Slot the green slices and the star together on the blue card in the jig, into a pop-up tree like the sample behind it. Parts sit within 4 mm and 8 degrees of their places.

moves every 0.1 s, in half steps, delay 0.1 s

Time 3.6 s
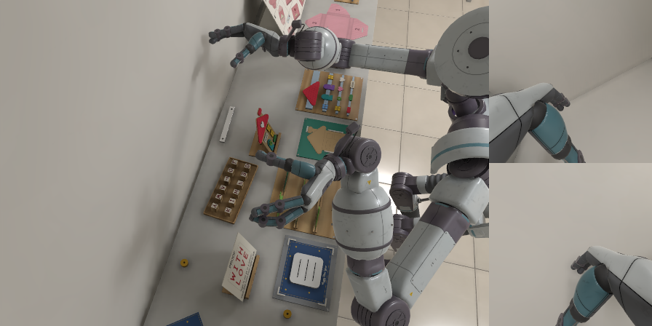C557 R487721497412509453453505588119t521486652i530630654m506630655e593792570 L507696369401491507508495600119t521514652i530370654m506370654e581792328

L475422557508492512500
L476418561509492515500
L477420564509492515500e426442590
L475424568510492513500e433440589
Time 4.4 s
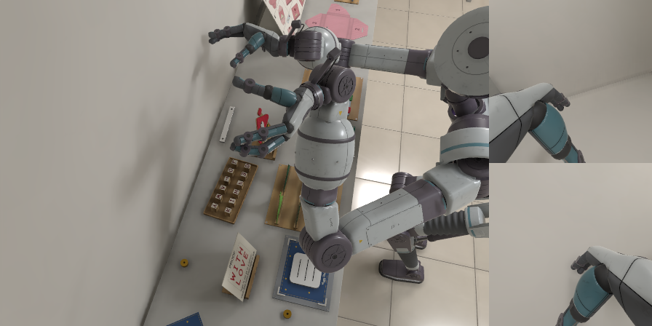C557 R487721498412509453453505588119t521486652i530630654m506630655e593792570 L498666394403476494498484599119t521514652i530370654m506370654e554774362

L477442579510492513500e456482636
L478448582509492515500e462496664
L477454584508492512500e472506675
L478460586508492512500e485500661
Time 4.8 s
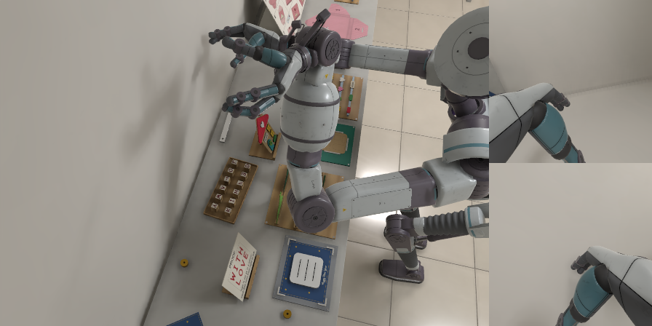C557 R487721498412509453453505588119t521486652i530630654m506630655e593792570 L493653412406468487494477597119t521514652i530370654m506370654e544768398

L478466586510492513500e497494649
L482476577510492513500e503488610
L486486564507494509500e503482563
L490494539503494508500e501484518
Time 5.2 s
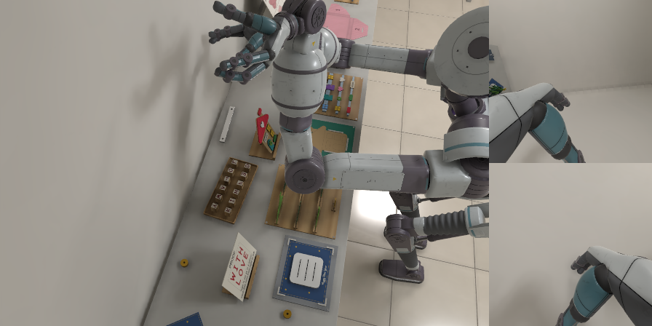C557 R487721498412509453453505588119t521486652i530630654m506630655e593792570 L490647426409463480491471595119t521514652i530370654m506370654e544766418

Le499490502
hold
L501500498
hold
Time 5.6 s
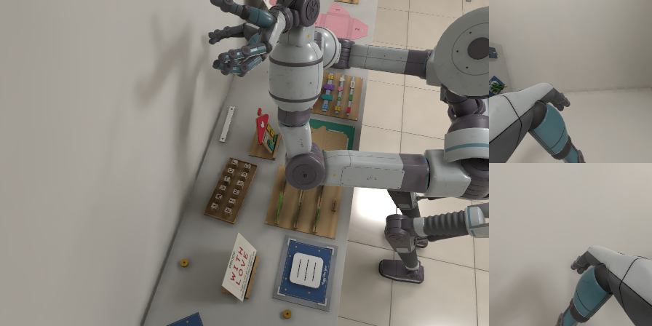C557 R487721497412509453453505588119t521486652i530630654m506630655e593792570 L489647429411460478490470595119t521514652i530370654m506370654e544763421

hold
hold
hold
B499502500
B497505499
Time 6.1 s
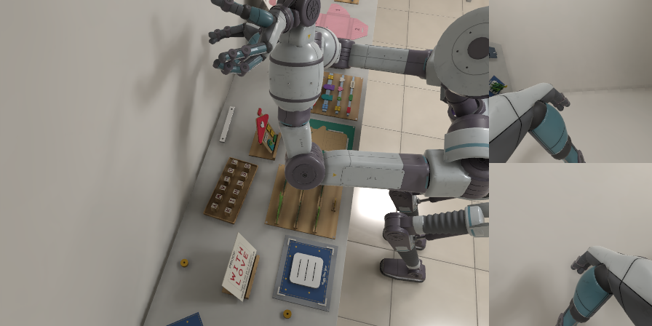C557 R487721498412509452453505588119t521486652i530630654m506630655e593792570 L490647430411460479490471595119t521514652i530370654m506370654e544763421

B495508498
B493511498
B491514498
B490516497
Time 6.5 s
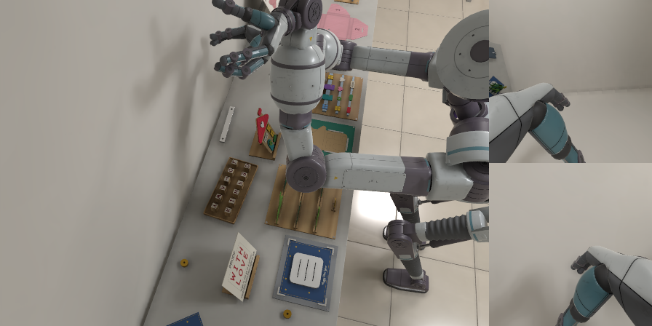C557 R488721494412509453453505588119t521486652i530630654m506630655e595792565 L491647426411460479491471595119t521514652i530370654m506370654e545763417

B488518496
B487521496
L500500500 B485524495
B484526495
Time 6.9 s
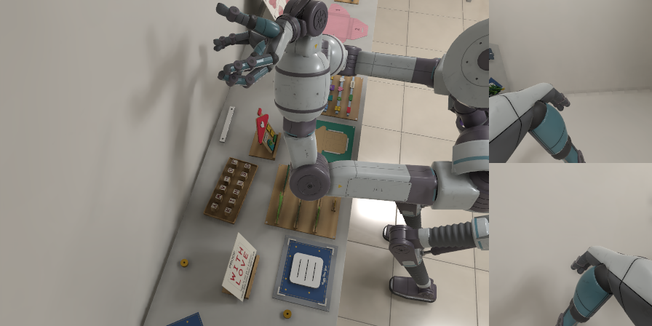C557 R491721488412509454454505589119t521486652i530630654m506630655e598792560 L493647420410460480492471595119t521514652i530370654m506370654e547763412

B483528495
B482530495
B480532494
B479534493
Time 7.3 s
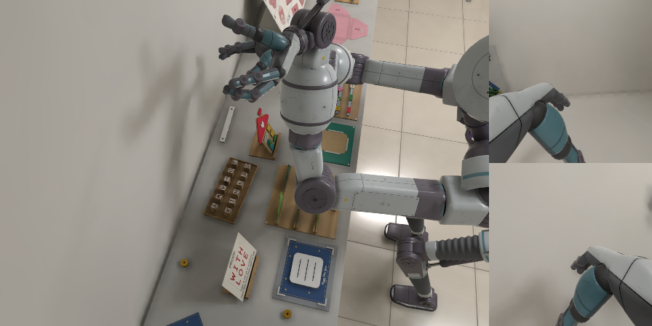C557 R495721478411509455455505589119t521486652i530630654m506630655e603792549 L496647410410461481493471595119t521514652i530370654m506370654e549763401

B478535493
B477537493
B476538493
B475540492
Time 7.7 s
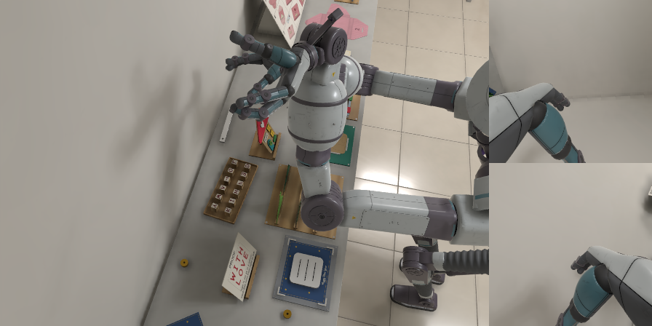C557 R501721464410509457457505590119t521486652i530630654m506630655e611792530 L500647396410460483495471595119t521514652i530370654m506370654e554763384

B475541492
B474542492
B474542492
B474542492
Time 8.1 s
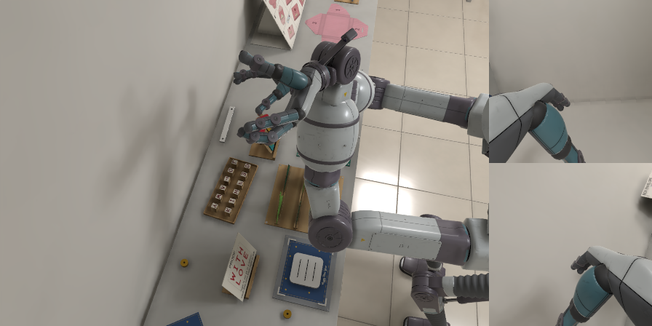C557 R507721449409509459459505591119t521486652i530630654m506630655e618792513 L504647381409461485497470596119t521514652i530370654m506370654e558763369

B474543491
B473543491
B473544491
B473543492
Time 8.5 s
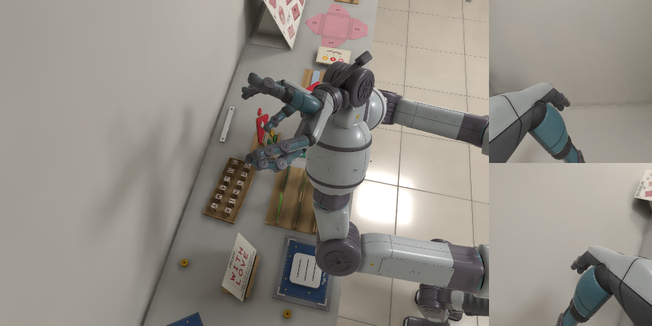C557 R512721435408509461462505592119t521486652i530630654m506630655e625792496 L508647367409461487500471596119t521514652i530370654m506370654e561763352

B473543492
B474542492
B475542492
B475540492
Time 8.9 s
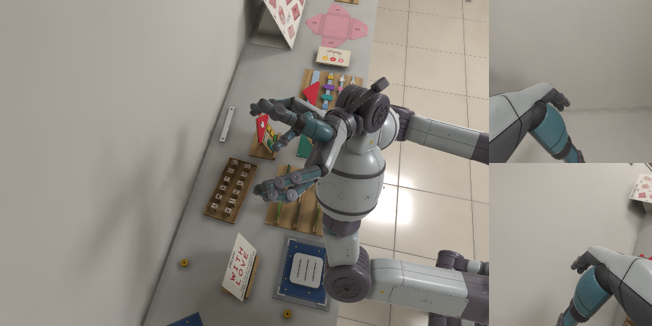C557 R517721419407509464464505593119t521486652i530630654m506630655e631792478 L511647351409460490502470596119t521514652i530370654m506370654e564763336

B475539493
B476538493
B477537493
B478535493
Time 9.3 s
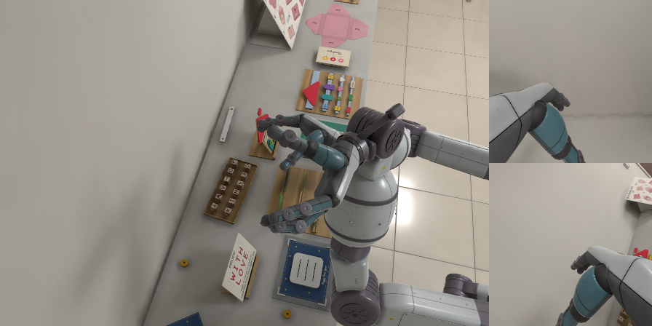C557 R521720405407509465466505594119t521486652i530630654m506630655e637792462 L514647337409460491504470595119t521514652i530370654m506370654e567763321

B479534493
B481532494
B482530494
B483527495
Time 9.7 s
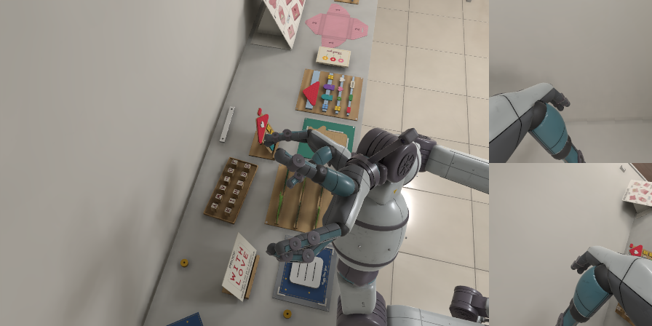C557 R524721393406509467467505594119t521486652i530630654m506630655e641792448 L516647326408460493505470595119t521514652i530370654m506370654e568763309

B484525495
B485523496
B487521496
B489518496
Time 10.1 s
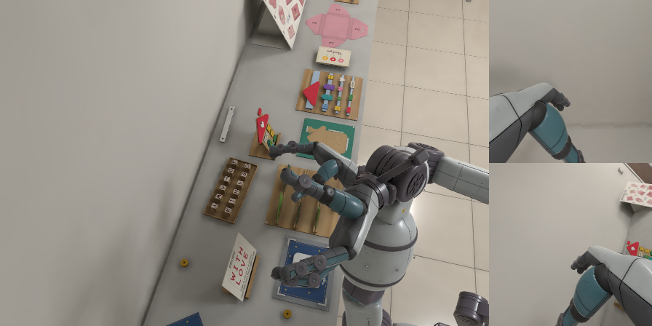C557 R527721386406509468469505595119t521486652i530630654m506630655e643792440 L518647318408460494507471595119t521514652i530370654m506370654e569763302

B490516497
B492513498
B494510498
B496507498
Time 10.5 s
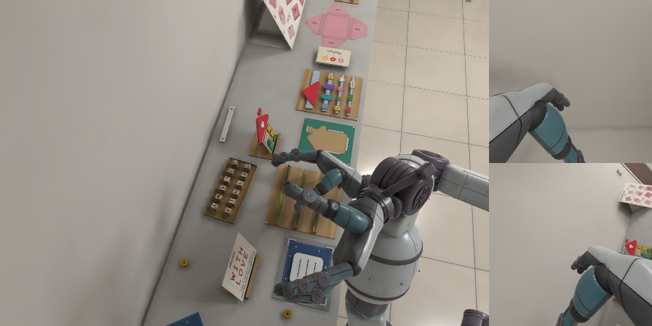C557 R528720380405509469469505595119t521486652i530630654m506630655e645792432 L519647312408460495507470595119t521514652i530370654m506370654e570763294

B497505499
hold
hold
hold
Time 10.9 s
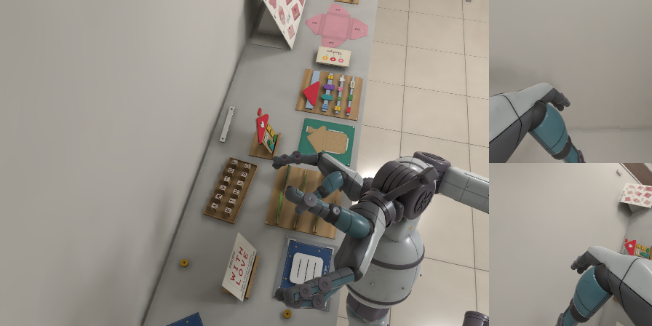C557 R528721379405509469470505595119t521486652i530630654m506630655e646792431 L519647311408461495508470595119t521514652i530370654m506370654e570763293

hold
E492497
E469489
E435476
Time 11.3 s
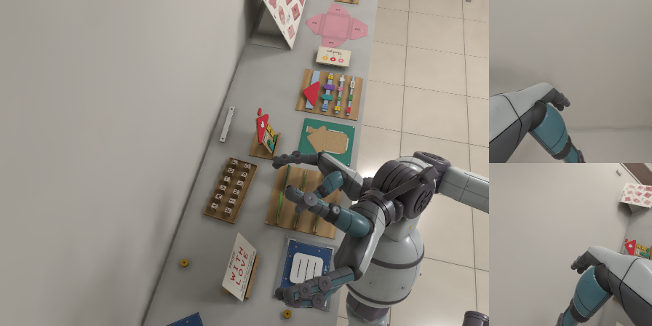C557 R528721379405509469470505595119t521486652i530630654m506630655e646792431 L519647312408461495508471595119t521514652i530370654m506370654e570763293

E401464
E377455
E370453
E380456
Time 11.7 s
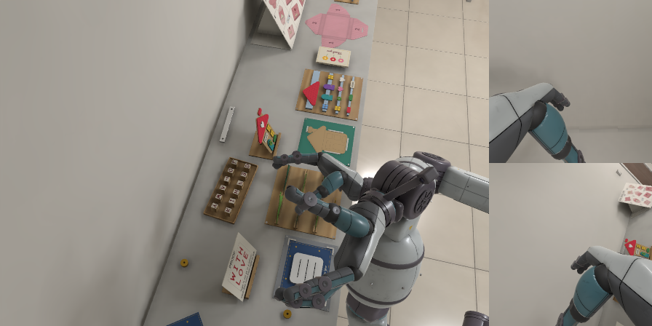C557 R528721379405509469470505595119t521486652i530630654m506630655e646792431 L519647312408461495508471595119t521514652i530370654m506370654e570763293

E407466
hold
hold
hold
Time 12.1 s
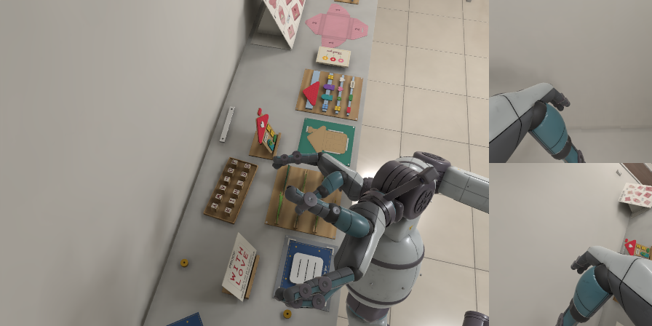C557 R528721379405509469470505595119t521486652i530630654m506630655e646792431 L519647312408461495508471595119t521514652i530370654m506370654e570763293

hold
hold
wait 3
Ri498500500m500488500
Ri495500500m500458491
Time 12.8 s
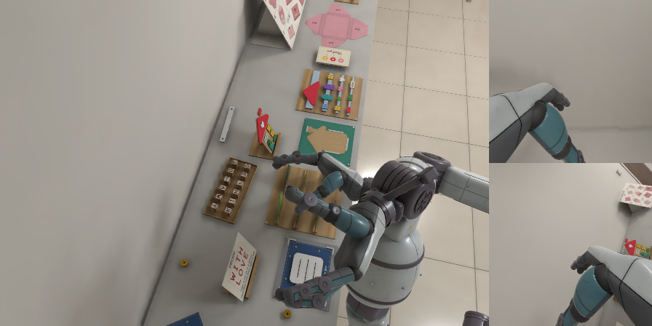C557 R528721379405509469470505595119t521486652i529630654m506627655e646792431 L519647312408461495508471595119t521514652i530370654m506370654e570763293

Ri493500499m501433464
Ri494500499m503442446
Rm501470455
Rm501494477
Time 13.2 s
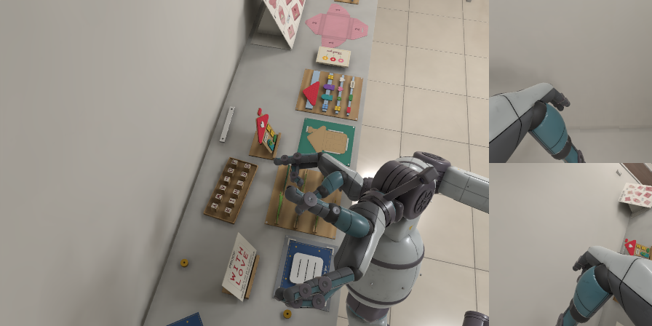C557 R528721379405509469470505595086t521486652i522629653m508556603e646792431 L519647312408461495508471595119t521514652i530370654m506370654e570763293

Rm501499490
hold
Ri500498501
R507502515502496499500t500503501i500489502m500499499
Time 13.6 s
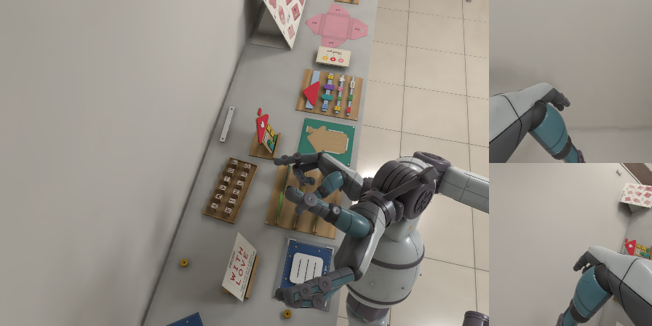C557 R528721379405509469470505595086t521486652i522629653m509555594e646792431 L519647312408461495508471595119t521514652i530370654m506370654e570763293

R520506535502492496500t500507502i500486502
R533516562505486492500t500510501i500486501e558508558
R540530579505482490500t500511501i500489500e583514575
R546546587507480488500t500510500i500490500e599516581
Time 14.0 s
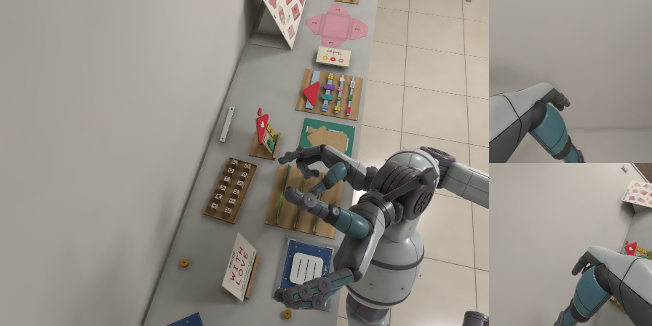C557 R532723387408513463464504593069t522495654i522613655m509554593e651794436 L518647311408461495508470595119t521514652i530370654m506370654e570764293

R546556587507478488500t500510500i500490500e608520576
R544566584509476487500t500510500i500489500e611518569
R542568580509476487500t500510500i500489500e615516565
R539574577509476487500t500509500i500489500e612510557
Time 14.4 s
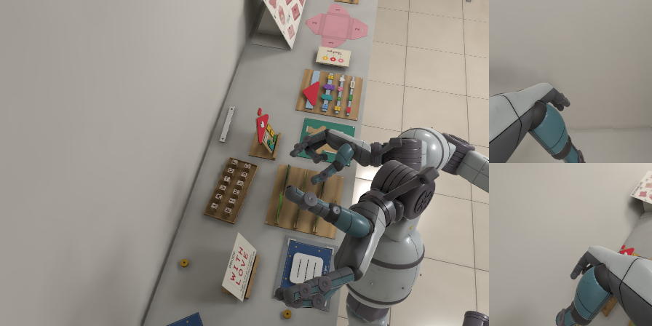C557 R542735403416522451450502587049t522508654i522599655m509554593e672797451 L519647312408460495508471595119t521514652i530370654m506370654e570763293

R538576575509476487500t500509500i501489500e608504550
R537578573509476487500t500509500i501489500e603500543
R536580572509476487500t500510500i501489500e597496538
R535582570509476487500t500510500i501489500e590492530
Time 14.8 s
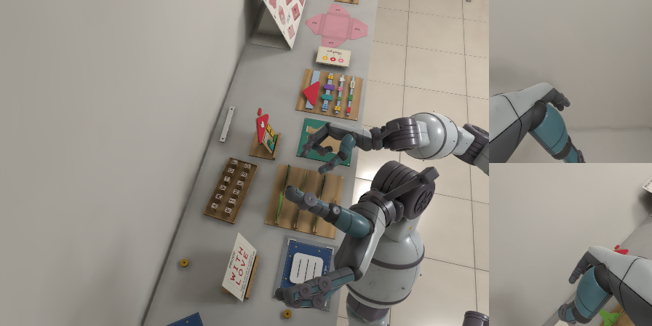C557 R551753419429533439435502576029t522520654i523584655m509554593e698798463 L519647312408460495508471595119t521514652i530370654m506370654e570764293

R534584568509476487500t500511500i501494500e580492525
R532586565507478488500t500511500i501495500e571494519
R531588563507478488500t500511499i500497500
R531588563509476487500t500504500i500499500
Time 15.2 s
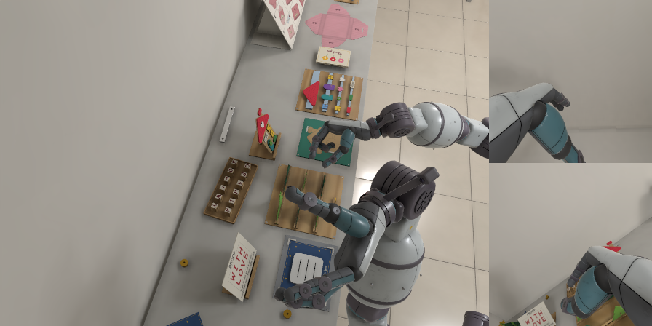C557 R558771432442542430424504565011t522534654i524576655m509554593e713797467 L519647312408460495508471595119t521514652i530370654m506370654e570763293

R530588562509476487500t500509497i501490497m500500498
R529590560508478486500t500501500i500499500m500500499
R529590557509478487500t500503500m500500501
R528590556509478487500t499501501i499505501m500500501
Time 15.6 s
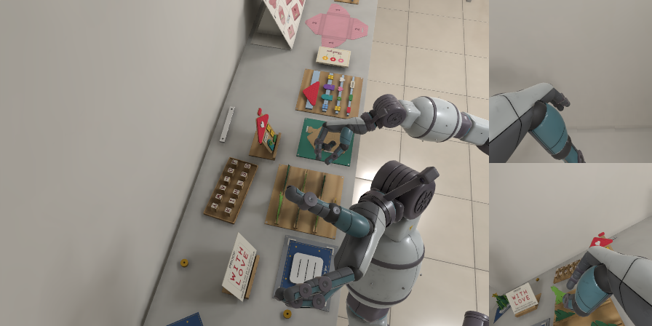C557 R565789444458551425415508553006t522538653i524573655m509554592e719799468 L519647312408461495508471595119t521514652i530370654m506370654e570763293

R526588552509478487500t500505499i501495499m500500499
R523582547506484491500t500502500i500501500m500500499
R521574541504492495500m500500501
R520564532m500500501e519512497
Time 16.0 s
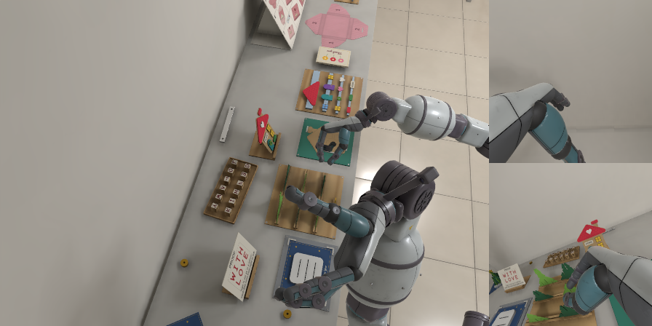C557 R570804452469556423411510544002t522541653i524573654m509554592e720802467 L518647312408461495508471595119t521514652i530370654m506370654e570763293

R516550525e518508498
R510532515
R504516507
hold
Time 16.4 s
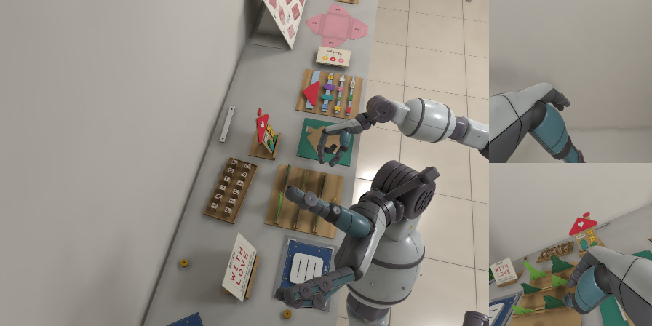C557 R573813457469556423411511543004t521541653i524575655m509554593e723805466 L519647312408461495508471595119t521514652i530370654m506370654e570763293

R500500500
hold
hold
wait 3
R496506479500498500500
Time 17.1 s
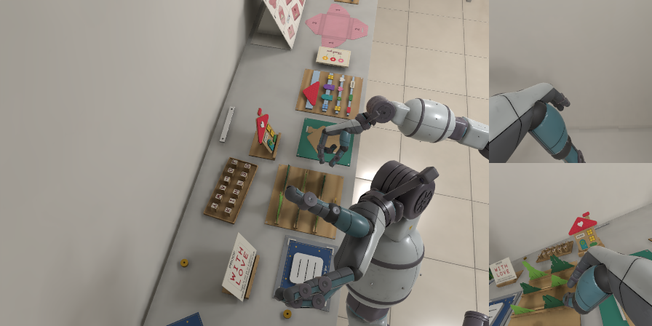C557 R573813457469556423411511543004t521541653i524575655m509554593e723805466 L519647312408461495508471595119t521514652i530370654m506370654e570763293

R491512460
R489522450500498500500
R488524455
R490524461
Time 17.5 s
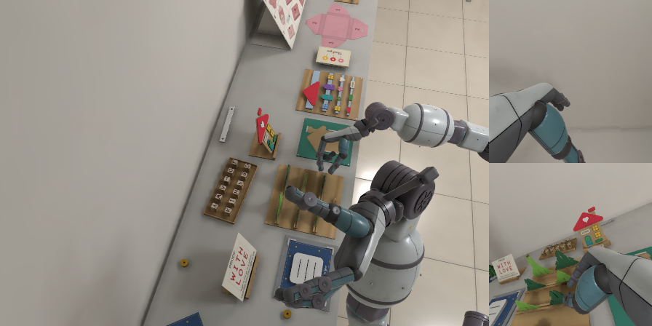C557 R571817449470556423410511542004t521541653i524575655m509554593e723807465 L519647312408461495508471595119t521514652i530370654m506370654e570763293

R493518471
R498512485
hold
hold
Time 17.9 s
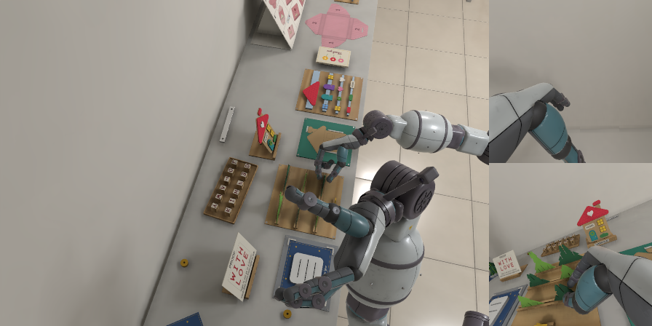C557 R570819445470556423410511542004t521541653i524575655m509554593e722809464 L519647312408461495508471595119t521514652i530370654m506370654e570763293

hold
Rt500503500i500497500
Rt500505500i500496500
Rt500505500i501495500
Rt500504500i501495500
Rt500504500i501495500
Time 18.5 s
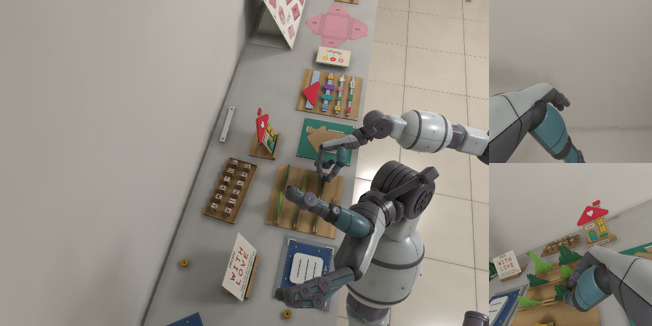C557 R570819445470556423410511542000t522545653i524571655m509554593e722809464 L519647312408461495508471595119t521514652i530370654m506370654e570763293

Rt499504500i500495500
Rt500504500i500496500
Rt500502499i500497499
Rt501507497i502492496m500500497
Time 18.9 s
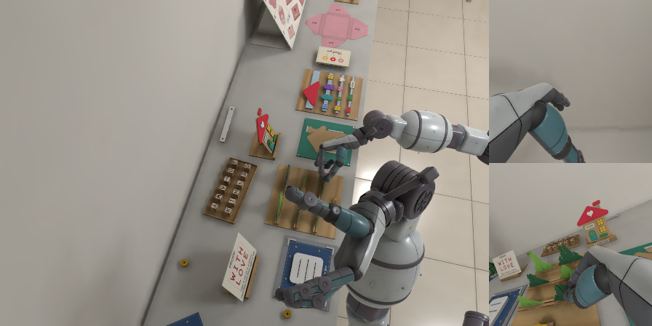C557 R570819445470556423410511542000t521548654i525567656m509554593e722809464 L519647312408460495508471595119t521514652i530370654m506370654e570763293

Rt501513495i502487494m500499496
Rt501515495m500499496
Ri502487495m500500496
Rm500500496
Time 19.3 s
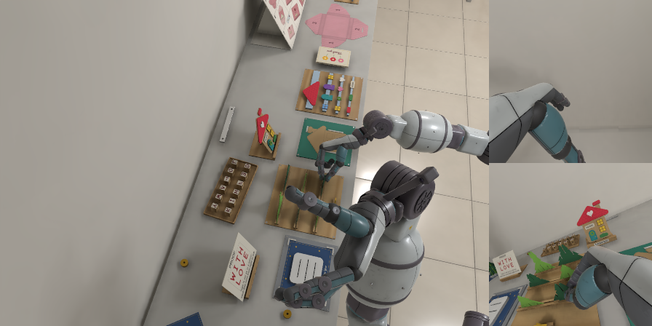C557 R570819445470556423410511542000t521550653i525566655m509553589e722809464 L519647312408461495508471595119t521514652i530370654m506370654e570763293

Rt502512496m500500496
Rm500500496
R500498500
R500490500m500500496
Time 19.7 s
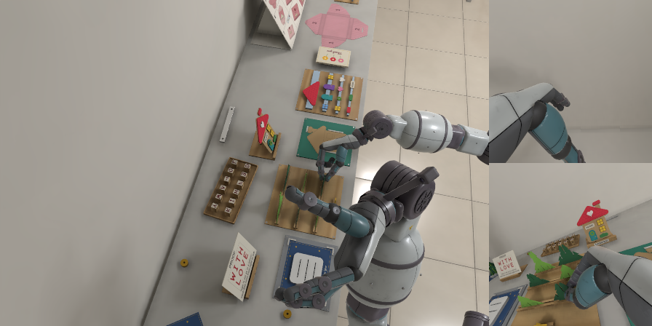C557 R570819445470556423410511542000t521550653i525566655m509554584e722809464 L519647312408461495508471595119t521514652i530370654m506370654e570763293

R500480500
R499464498
R496452493m500501498e494478509
R489440471e485476510
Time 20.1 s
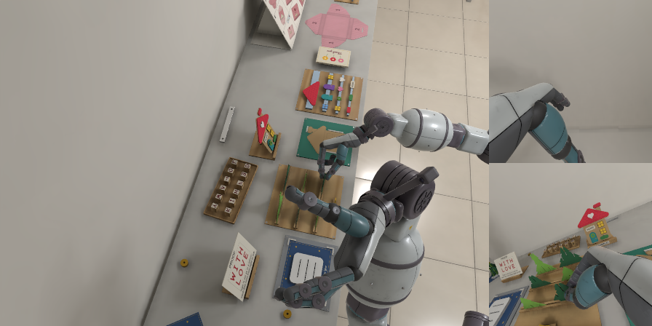C557 R570814445470556423410511543000t521550653i525566655m509554580e722806465 L519647312408460495508471595119t521514652i530370654m506370654e570763293

R480438446e475478506
R471448421
R466462406
R463480398502500499500
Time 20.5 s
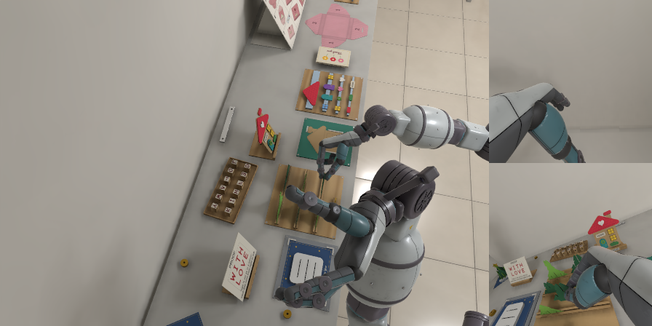C557 R566804435470556423410511542000t521550653i525566655m509555579e717803466 L519647312408460495508471595119t521514652i530370654m506370654e570763293

R461488394
R461498394501500502500e447510484
R461504394501500502500e446512482
R462508396e444514479
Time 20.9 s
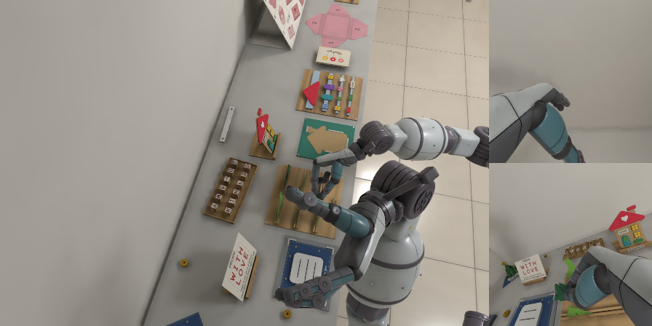C557 R559801414471557423410511542000t521550653i525566655m509555579e707805463 L519647312408461495508471595119t521514652i530370654m506370654e570763293

R462512396
R462516396
R462520396503500501500
R465522401
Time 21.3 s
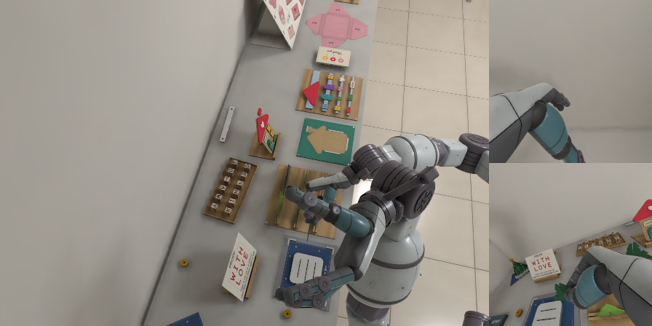C557 R550804391470557424410510542000t521550653i525566655m509555579e692810456 L519647312408461495508470595119t521514652i530370654m506370654e570763293

R468522409e445518466
R473524425
R477524438
R487530461
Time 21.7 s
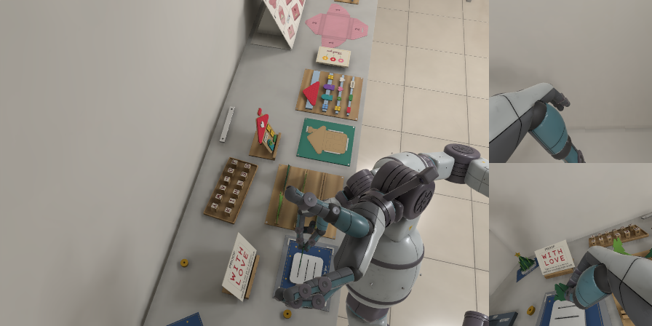C557 R544809373470558424410510543000t521550653i525566655m509555579e682814449 L518647312408461495508470595119t521514652i530370654m506370654e570763293

R495530482
R500520496
hold
hold
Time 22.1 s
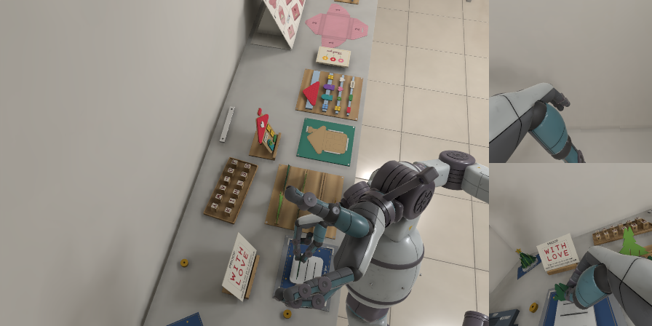C557 R543813369470558424410510543000t521550653i525566655m509555579e682817448 L519647312408461495508471595119t521514652i530370654m506370654e570763293

hold
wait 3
R503510501505500497500
R504516500508502497500
R503512501506502498500
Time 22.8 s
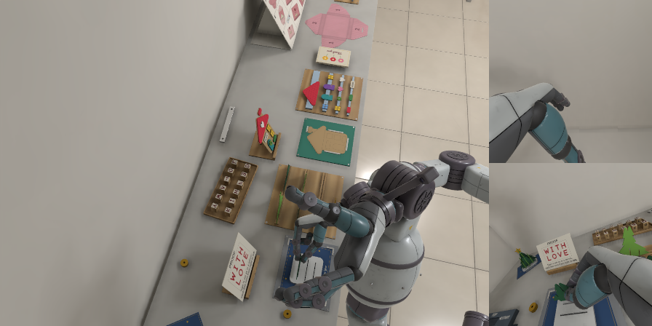C557 R543815370471560426410510543000t521550653i525566655m509555579e682817448 L519647312408460495508471595119t521514652i530370654m506370654e570763293

hold
R500500500
hold
hold
hold
